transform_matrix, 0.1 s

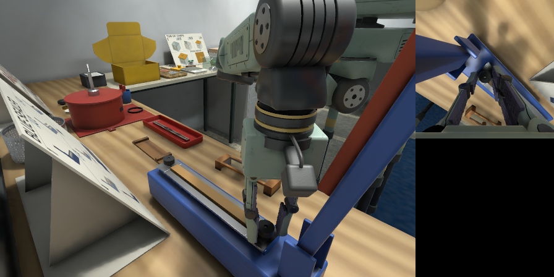R 766 142 910, 0 0 -100, 73 -68 0, 30. Base. Camera 979 268 1161, -57 -69 -46, -77 64 0
matrix: 0.680 0.733 0.001 0.766 0.733 -0.680 0.001 0.142 0.002 0.000 -1.000 0.910; gripper: 0.030
base: 0.000 0.000 0.000

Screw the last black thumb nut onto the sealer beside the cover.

matrix: 0.621 0.784 0.001 0.765 0.784 -0.621 0.002 0.141 0.002 0.000 -1.000 0.910; gripper: 0.019
